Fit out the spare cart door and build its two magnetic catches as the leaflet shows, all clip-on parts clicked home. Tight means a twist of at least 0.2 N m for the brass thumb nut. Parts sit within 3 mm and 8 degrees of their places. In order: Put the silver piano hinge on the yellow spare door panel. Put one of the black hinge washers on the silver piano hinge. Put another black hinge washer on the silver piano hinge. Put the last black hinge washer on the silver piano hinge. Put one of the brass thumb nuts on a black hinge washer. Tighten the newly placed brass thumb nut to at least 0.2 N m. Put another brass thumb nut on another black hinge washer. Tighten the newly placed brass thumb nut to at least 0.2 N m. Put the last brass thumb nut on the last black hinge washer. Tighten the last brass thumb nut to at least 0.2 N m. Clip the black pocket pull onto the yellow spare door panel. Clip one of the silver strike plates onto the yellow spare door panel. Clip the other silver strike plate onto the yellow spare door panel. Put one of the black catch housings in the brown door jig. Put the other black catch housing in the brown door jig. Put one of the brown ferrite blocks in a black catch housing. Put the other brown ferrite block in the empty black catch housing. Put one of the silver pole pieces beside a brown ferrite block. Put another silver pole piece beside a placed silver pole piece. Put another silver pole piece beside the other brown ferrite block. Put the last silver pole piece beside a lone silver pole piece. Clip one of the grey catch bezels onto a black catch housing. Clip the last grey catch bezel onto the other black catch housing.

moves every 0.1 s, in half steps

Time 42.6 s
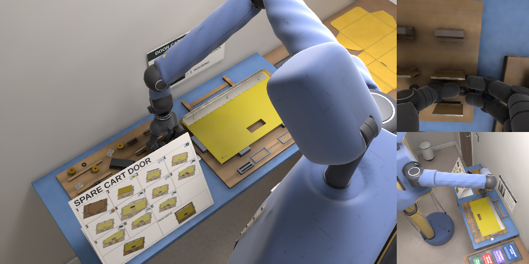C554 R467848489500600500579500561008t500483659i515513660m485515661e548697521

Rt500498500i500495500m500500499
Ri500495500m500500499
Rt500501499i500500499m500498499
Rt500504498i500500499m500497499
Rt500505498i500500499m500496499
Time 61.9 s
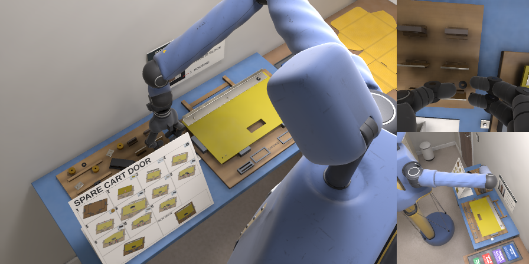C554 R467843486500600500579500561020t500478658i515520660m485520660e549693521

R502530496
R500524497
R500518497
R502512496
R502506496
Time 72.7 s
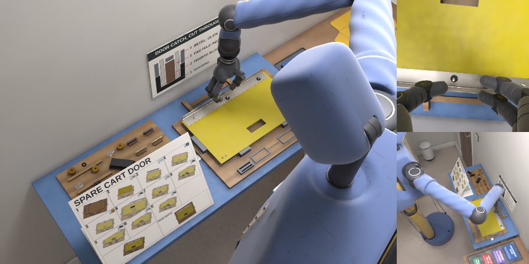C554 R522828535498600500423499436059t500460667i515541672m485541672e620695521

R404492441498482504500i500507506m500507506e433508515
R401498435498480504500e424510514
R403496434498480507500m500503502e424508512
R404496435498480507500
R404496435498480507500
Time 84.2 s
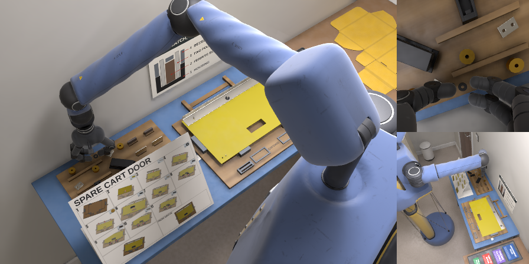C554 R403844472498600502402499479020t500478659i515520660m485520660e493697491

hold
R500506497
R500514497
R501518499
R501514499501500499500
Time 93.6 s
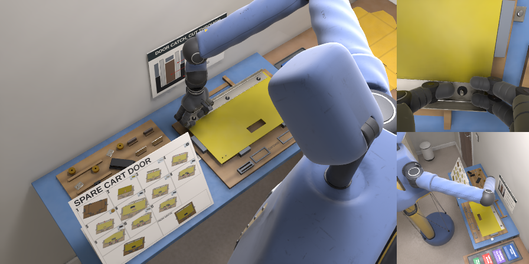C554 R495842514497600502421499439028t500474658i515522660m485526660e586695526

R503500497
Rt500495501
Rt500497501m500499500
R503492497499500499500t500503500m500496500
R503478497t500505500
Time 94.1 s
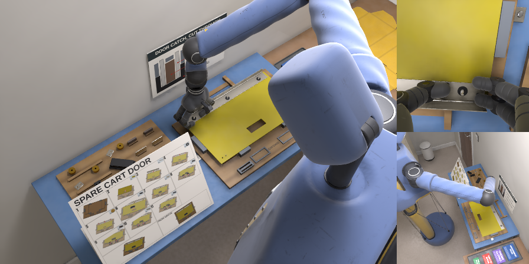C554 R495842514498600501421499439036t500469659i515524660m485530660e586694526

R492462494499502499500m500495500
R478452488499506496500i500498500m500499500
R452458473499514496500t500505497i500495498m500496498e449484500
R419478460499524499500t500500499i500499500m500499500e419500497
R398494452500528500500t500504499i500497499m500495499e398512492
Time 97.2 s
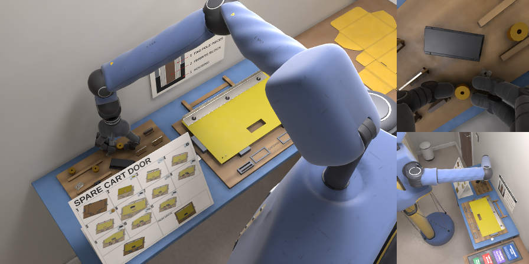C554 R424846482500600500400500504028t500474659i515524660m485524660e517709506

Rt500506500i500495500
Rm500496500
Rt500503500i500495500m500496500
Rt500502500i500496500m500496500
Rt500498500i500501500m500501500
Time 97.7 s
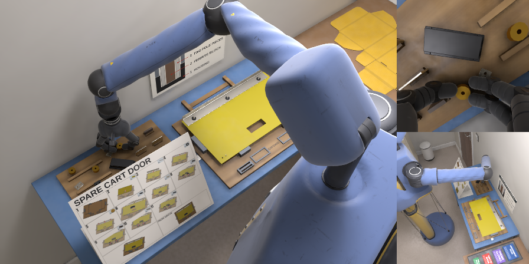C554 R424846482500600500400500504016t500480659i515517660m485520660e517709506

Rt500500498i500500499m500499499
R500498497t500503497i500498498m500497498
R500496497t500506497i500495498m500494498
R500486497
R500476497
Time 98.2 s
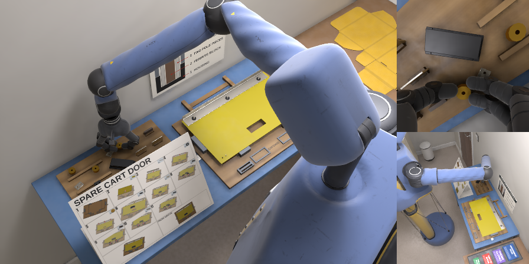C554 R424845482500600500400500504014t500480657i515514658m485521660e517709506

R500470497i500498500m500493497
R501470499m500492497
R501480499
Rt500505498i500499500
hold
hold
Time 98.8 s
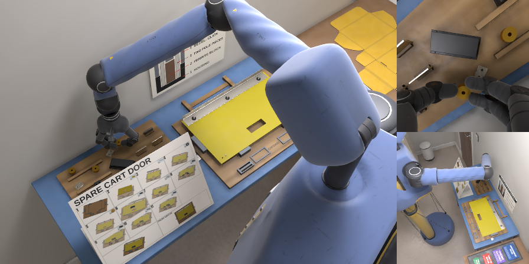C554 R424840482500600500400500504013t500481658i515512658m485520661e518706507

R501480499
R507462502t500506498i500499500m500491496
R532458514500492500500e532472520
R561466529499480499500e551468530
R583478544499474499500e573476536
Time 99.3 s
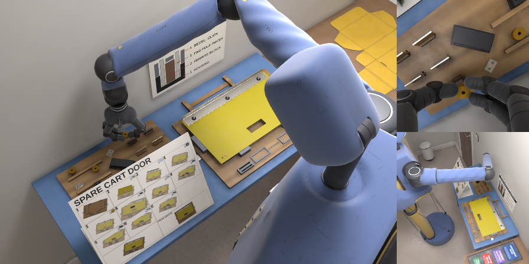C554 R433832487500600500400500494013t500481659i515511658m485520661e526700512

R596490550500470500500t500505497e586480538
R602498554500468500500i500501501m500492497e592482536
R600498555499468499500t500504498e593482532
R601496552499470499500m500493497
R599496551499470499500t500503498
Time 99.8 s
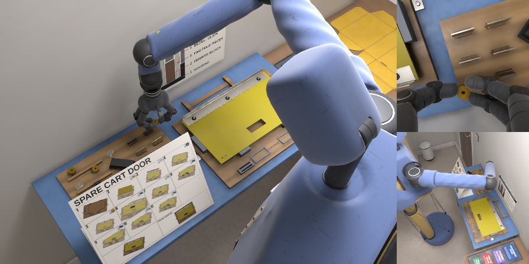C554 R461832503499600500407500465013t500481659i515512659m485520661e552694522

R601496552500468497500i500501500e595484519
R599498551501470499500m500494497e588486515
R588496547500474500500e584488510
R579498540499476499500m500494497e570492507
R554500527500482497500m500493497e547494504
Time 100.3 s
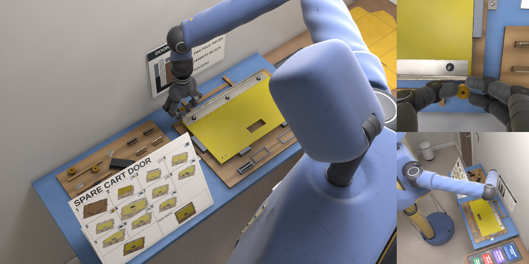C554 R484832516500600500418500443013t500480659i515513659m485520661e577689526

R533504516501490499500e531502502
R512498505t500504498e511502501
R503496500e497498500
hold
R500494497500500500500
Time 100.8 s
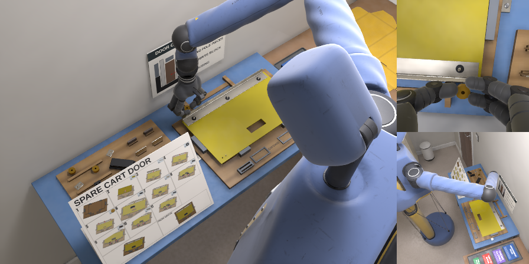C554 R488833518500600501421500439014t500480659i515513659m485520661e580689526

R503496494
R513498488
R524500481
R528506477
R527512479
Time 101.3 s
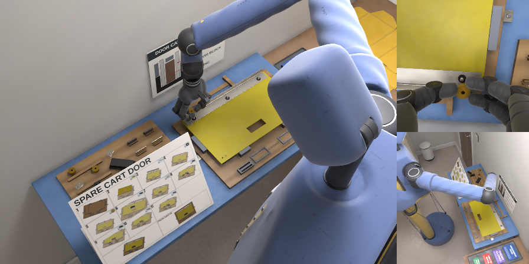C554 R493835515500600500421500439014t500480659i515513659m485520661e584690526

R516514485
R507514493
R500512497
R499510499
hold
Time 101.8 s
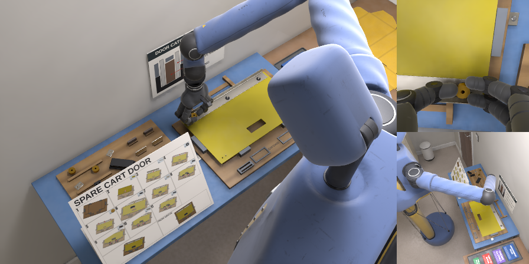C554 R495838514500600500421500439013t500480659i515513659m485519660e585692526

Rt500505498i500499500
hold
Rm500493498
Rt500504498m500495498
Rt500501499m500498499
Rt500499500i500501500m500501500
Rt500498500i500503500m500502500
Rt500496500i500505500m500504500
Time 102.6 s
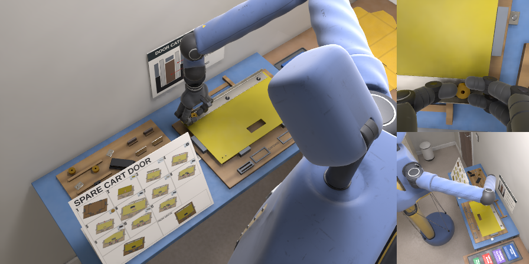C554 R495839514500600500421500439015t500479659i515514659m485520660e585693526

Rt500495500i500506500m500505500
Rt500495500i500509501m500506500
Rt500497500i500508501m500502500
hold
hold
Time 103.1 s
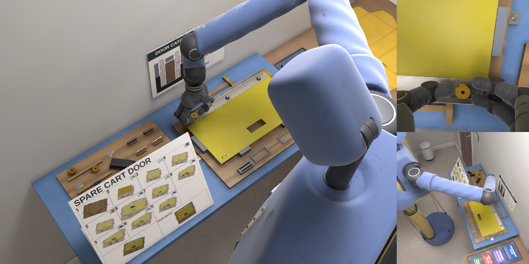C554 R495839514500600500421500439028t500474659i515524660m485525660e585693526

R502498496
R502498490
R507498483
R521502476e513504499
R537506472e527500500
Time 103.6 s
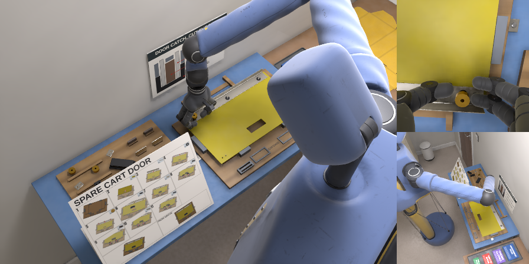C554 R497839511500600500421500439028t500473659i515524660m485524660e586693526

R544508490
R543506509
R522502515
R497502508
R483500499
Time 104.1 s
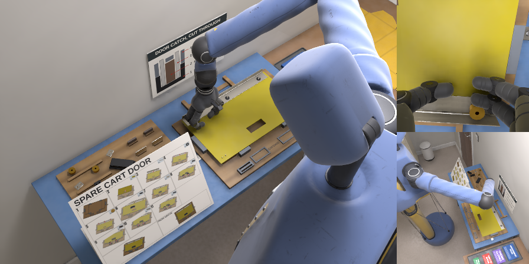C554 R504841512500600500421500439028t500473659i515524660m485524660e592693526

R476496494500500500500
R473496497m500502501
R470496506
R472496517500502500500m500502501
R476496519
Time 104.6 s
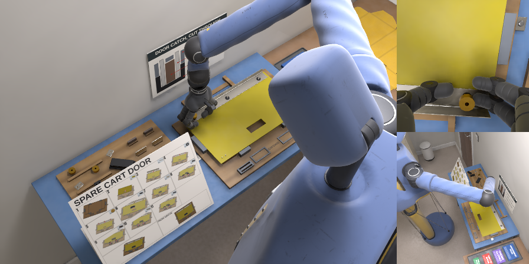C554 R498842513500600500421500439030t500473659i515524660m485528661e587694526

R484496503
R492496485m500497499e486500499
R513494472m500497499e503496500
R533494471
R544496490m500499500
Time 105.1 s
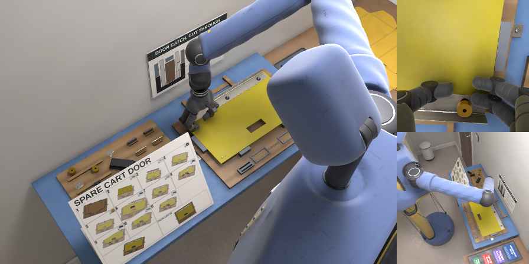C554 R501841509500600500421500439028t500474659i515524660m485524660e588693526

R542496511
R521498514
R495498510
R482498500
R478498493
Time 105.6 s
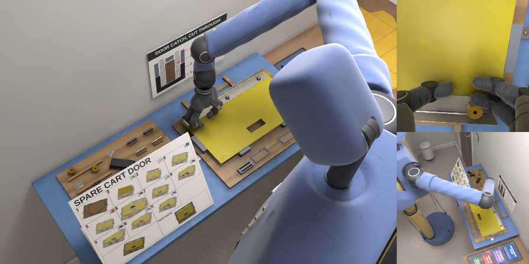C554 R503842512500600500421500439028t500473659i515524660m485523660e592693526

R473496497m500501500
R473496506
R474496516m500501500
R479496519
R484496503m500497499e482496500
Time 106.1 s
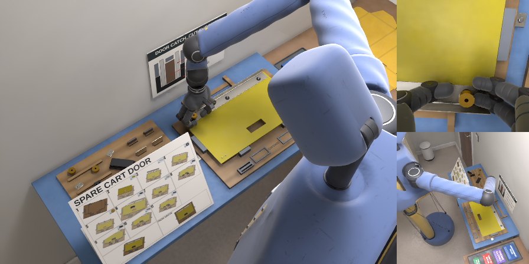C554 R497842514500600500421500439030t500474659i515524660m485527661e586694526

R491496487
R510494472m500497499
R534496469m500499500
R546496488
R542498511
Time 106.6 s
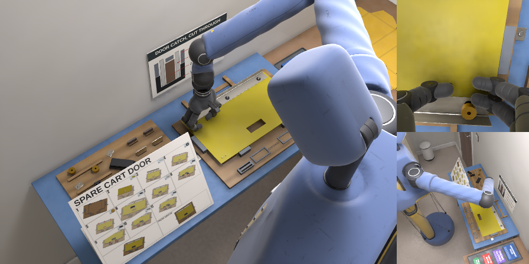C554 R502841510500600500421500439028t500473659i515524660m485524660e590693526

R520498517
R495498510
R483496499
R478496493
R473496497
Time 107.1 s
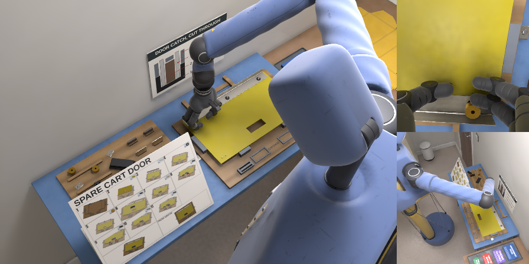C554 R502842511500600500421500439028t500473659i515524660m485523660e591694526

R470496505m500502501e472496501
R474496516
R479496519m500499500
R484498503
R492496485m500497499
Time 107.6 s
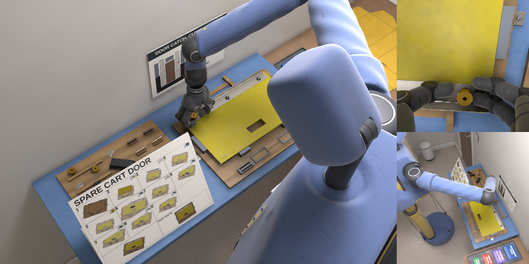C554 R496842514500600500421500439029t500474659i515524660m485527661e585693526

R513496472
R533496471
R544496490
R543496509
R521498514
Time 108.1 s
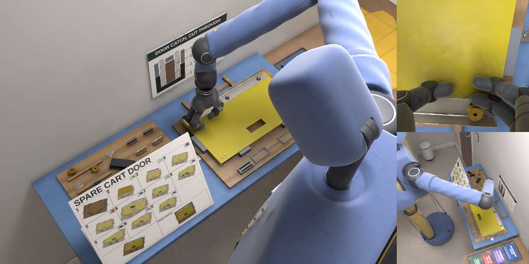C554 R505841511500600500421500439028t500473659i515524660m485525660e593694526

R495498510
R482496500e479500500
R478496493e476500500
R473496497e474498501
R473496506
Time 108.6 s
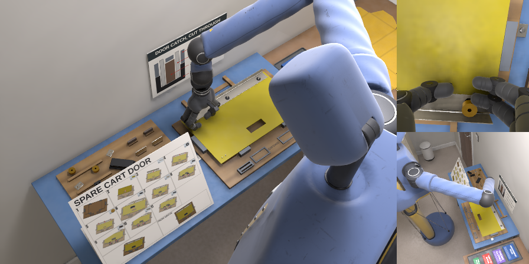C554 R500842511500600500421500439029t500474659i515524660m485525660e589693526

R477496516
R481496517
R484498503
R491496487m500496498
R513496472m500496498
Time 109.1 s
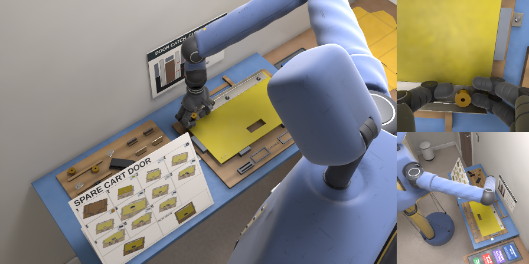C554 R496842513500600500421500439029t500473659i515524660m485525660e585693526

R533496471m500499500
R544496490
R542496511
R521498514
R495498507e490494501
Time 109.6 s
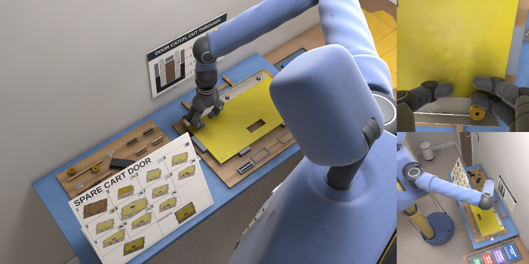C554 R505841512500600500421500439028t500474659i515524660m485524660e593694526

R483498499e479498500
R478496493
R475496499m500501500
R471496507m500502500
R474496516m500501500
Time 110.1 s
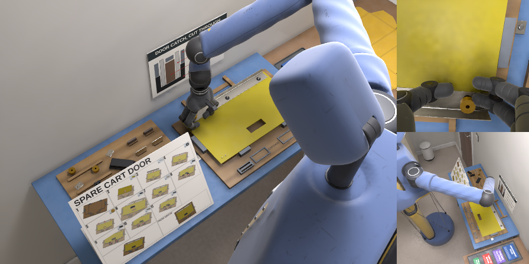C554 R499841512500600500421500439030t500474659i515524660m485527661e588693526

R479498516
R484496503m500497499
R489496488m500496499
R495496486
Rm500499500
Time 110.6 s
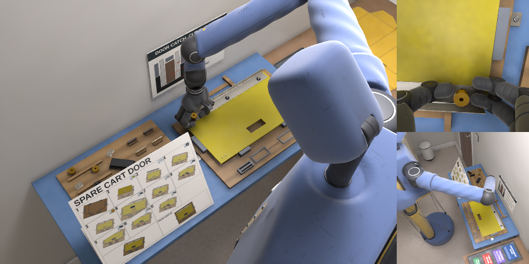C554 R495841512500600500421500439028t500474659i515524660m485524660e584694526

hold
hold
R516498485
R535496476e527498500
R547496493e540498499
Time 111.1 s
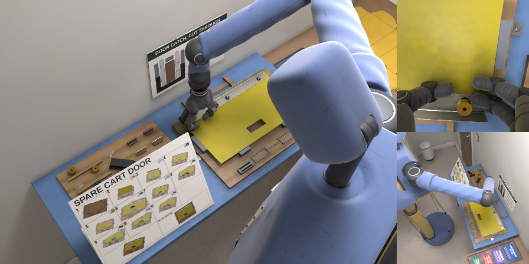C554 R501842510500600500421500439028t500474659i515524660m485524660e588694526

R543496509e543496499
R521496514
R495498510
R482498500
R476496494
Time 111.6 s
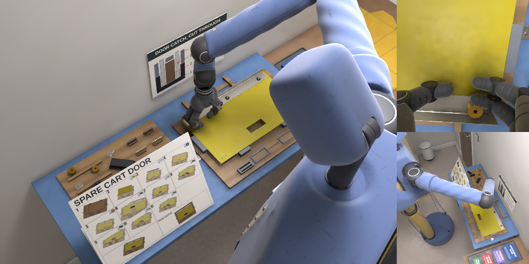C554 R503841512500600500421500439028t500474659i515524660m485523660e591693526

R473498500
R470496508
R475496517m500501500
R479498519m500497499
R484498503
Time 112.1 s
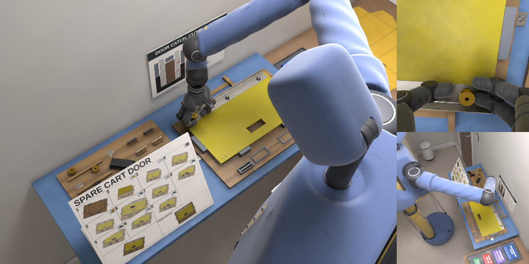C554 R496842514500600500421500439030t500474659i515524660m485528661e586694526

R491496484m500495498
R513494472m500496499
R533494471m500499500e527498500
R544496490e534496499
R542498511m500501500
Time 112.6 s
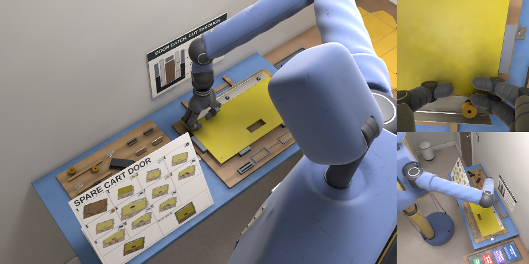C554 R502841510500600500421500439028t500474659i515524660m485524660e590693526

R522500515
R497498508
R482496500
R476496494
R472496499
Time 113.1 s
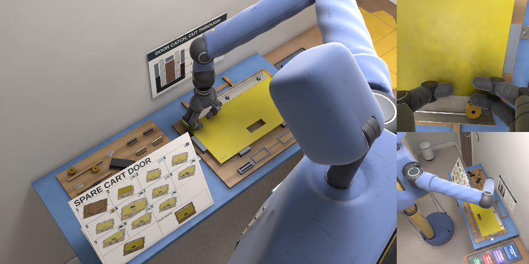C554 R503842511500600500421500439027t500474659i515524660m485523659e591693526

R468494507m500502501
R472496517
R479498519
R484496503m500496499
R492494485
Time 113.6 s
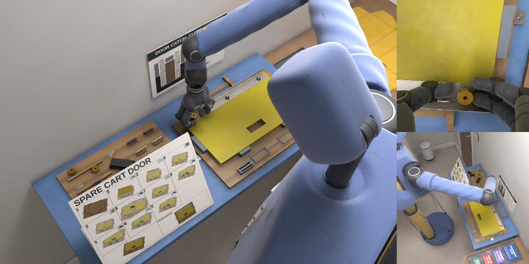C554 R496842514500600500421500439029t500474659i515524660m485526660e585694526

R513496472m500497499
R533496471m500499500e524500500
R544496490e537496499
R542496511e540494499
R521498514e521498500
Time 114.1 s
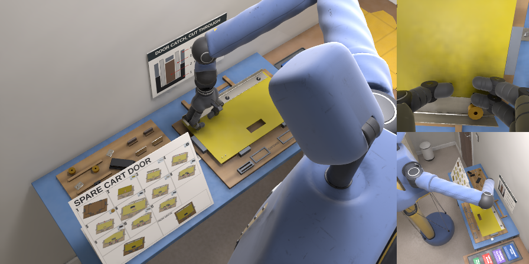C554 R504841511500600500421500439028t500474659i515524660m485524660e592693526

R495498510
R482496500
R476496494m500501500
R472496499
R470496508
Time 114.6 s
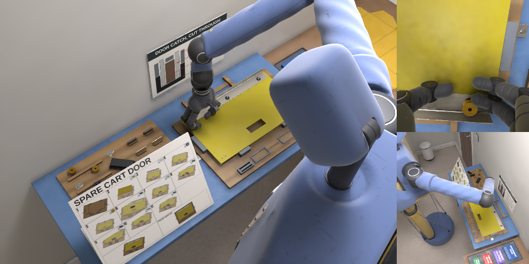C554 R500841511500600500421500439029t500474659i515524660m485526661e589693526

R474498518
R479498519
R484496503m500496499
R491496484m500495499
R511496471m500496499
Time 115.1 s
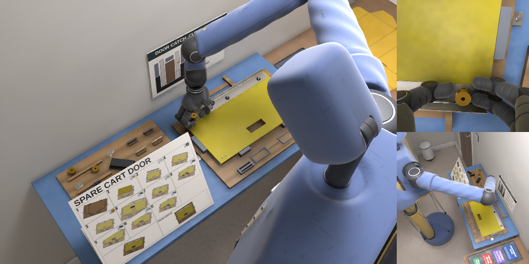C554 R496842512500600500421500439028t500474659i515524660m485525660e585694526

R533494471m500499500e524498500
R546496491
R542496511
R521498514
R497498508
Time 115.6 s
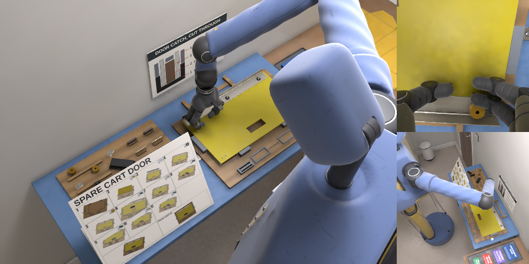C554 R505841512500600500421500439028t500474659i515524660m485524660e593693526

R483498499
R476496494m500501500
R472496499
R470496508m500503501
R472496517
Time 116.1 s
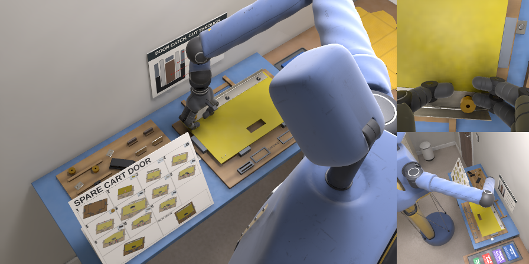C554 R500841512500600500421500439030t500474659i515524660m485527661e588694526

R479498519m500498499
R484496503e482496500
R492496485m500496498
R511494474
R533496471m500499500
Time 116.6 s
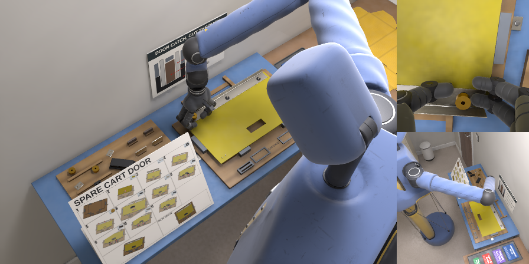C554 R497841512500600500421500439029t500474659i515524660m485525660e586693526

R544496490
R543498509
R521498514
R495498510
R482496500
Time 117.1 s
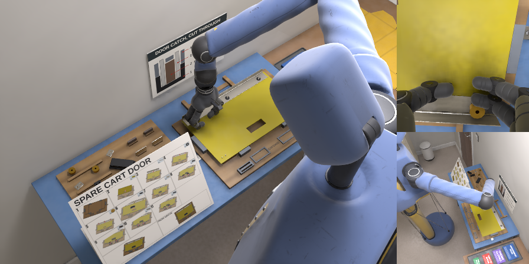C554 R504842512500600500421500439028t500473659i515524660m485524660e593694526

R476496494
R472496499
R470496508e472496501
R474496518
R479496519
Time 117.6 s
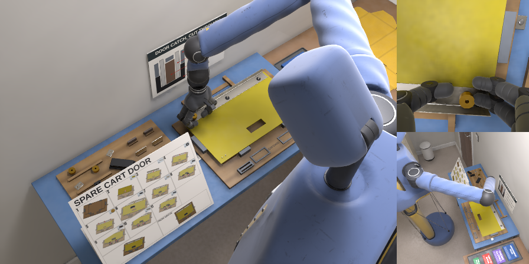C554 R497841514500600500421500439030t500474659i515524660m485528661e587693526

R486496502m500496499
R488496487m500495499
R494496484m500496499
Rm500499500
hold
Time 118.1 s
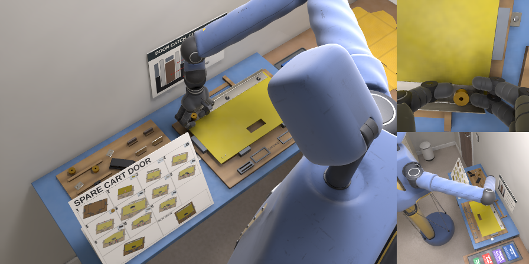C554 R495841512500600500421500439028t500474659i515524660m485524660e584694526

Rm500501500
R503498497
R519498485
R535496476
R544496490
R543496509
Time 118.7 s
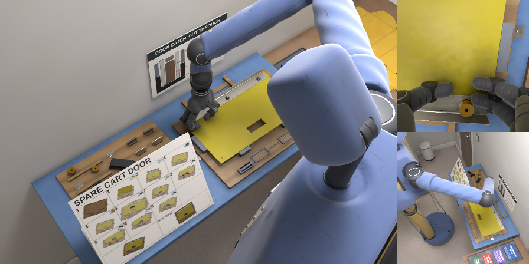C554 R502841510500600500421500439028t500474659i515524660m485524660e590694526

R521496514
R497498508e492498500
R482498500
R476496494
R472496499
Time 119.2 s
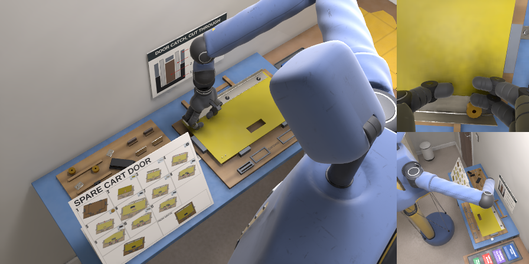C554 R503842511500600500421500439027t500474659i515524660m485523659e591693526

R470496508m500502501
R474496518
R481498517
R486498502
R492496485m500495498
